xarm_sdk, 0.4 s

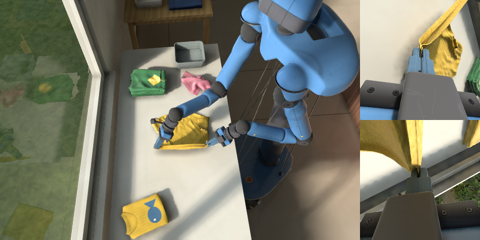R 680 80 136, 58 27 -77, 7 93 37, 4. L 397 136 135, 74 -13 -66, 36 -75 56, 5. Base. Camera 687 983 1676, -9 -56 -83, -97 23 -5
right.set_servo_cartesian([679.9, 79.6, 136.4, 154.0, 31.4, 161.7])
right.set_gripper_position(33)
left.set_servo_cartesian([396.6, 136.2, 134.9, 139.7, -30.6, 48.8])
left.set_gripper_position(41)
base.move(0.0, 0.0, 0.0)

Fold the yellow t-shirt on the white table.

right.set_servo_cartesian([682.2, 91.3, 125.7, 155.2, 31.8, 161.9])
right.set_gripper_position(51)
left.set_servo_cartesian([398.8, 148.2, 124.8, 139.5, -28.5, 50.3])
left.set_gripper_position(59)
base.move(0.0, 0.2, 0.0)
